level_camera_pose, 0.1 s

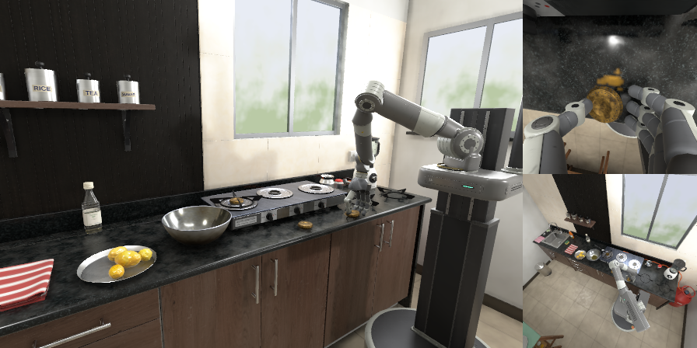R 493 486 1386, -13 99 -8, 82 15 55, 58, tips 0 -42 175, 30 39 178, 0 39 178, -30 39 179. Base. Camera 1346, 0 21 98, 100 -1 0
R623621597487599492582515555058t500500500i500500500m500500500r500500500 B500500500

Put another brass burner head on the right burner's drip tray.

R622623595489599493583513555055t500501501i500498500m500498500r500498500
